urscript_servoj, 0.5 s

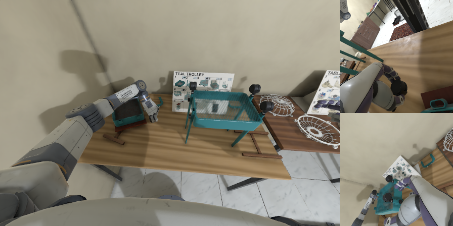R joints -16 70 37 72 142 -87 29, 425 -525 401, 0 100 0, 94 0 -34, 79, tips 15 0 124, 24 93 125, 6 94 126, -10 40 66, -22 39 60. L joints 65 23 -73 47 103 -91 -119, 587 163 80, 8 -6 -100, 74 68 1, 33, tips 15 -23 124, 24 -72 125, 6 -71 125, -10 -43 56, -22 -42 51. Torso joints 691. Base. Head 5 49. Camera 128 6 680, 65 5 -76, 8 -100 0
servoj([-0.2760, 1.2174, 0.6408, 1.2619, 2.4836, -1.5161, 0.5047]) # right
rq_move(46) # right
set_thumb([0.015, 0.000, 0.124]) # right
set_index([0.024, 0.093, 0.125]) # right
set_middle([0.006, 0.094, 0.126]) # right
set_ring([-0.010, 0.040, 0.066]) # right
set_little([-0.022, 0.039, 0.060]) # right
servoj([1.1377, 0.3993, -1.2753, 0.8240, 1.8047, -1.5965, -2.0828]) # left
rq_move(166) # left
set_thumb([0.015, -0.023, 0.124]) # left
set_index([0.024, -0.072, 0.125]) # left
set_middle([0.006, -0.071, 0.125]) # left
set_ring([-0.010, -0.043, 0.056]) # left
set_little([-0.022, -0.042, 0.051]) # left
set_torso([0.691])
set_base([0.000, 0.000, 0.0000])
set_head([0.0816, 0.8588])

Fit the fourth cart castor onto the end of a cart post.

servoj([-0.2757, 1.2184, 0.6408, 1.2619, 2.4840, -1.5160, 0.5056]) # right
rq_move(45) # right
set_thumb([0.015, -0.001, 0.124]) # right
set_index([0.024, 0.094, 0.125]) # right
set_little([-0.021, 0.039, 0.060]) # right
servoj([1.0992, 0.6099, -1.2179, 1.3127, 1.8040, -1.3079, -1.6039]) # left
rq_move(206) # left
set_thumb([0.018, -0.051, 0.115]) # left
set_index([0.022, -0.056, 0.121]) # left
set_middle([0.006, -0.058, 0.121]) # left
set_ring([-0.010, -0.043, 0.055]) # left
set_little([-0.021, -0.041, 0.051]) # left
set_head([0.0829, 0.8592])
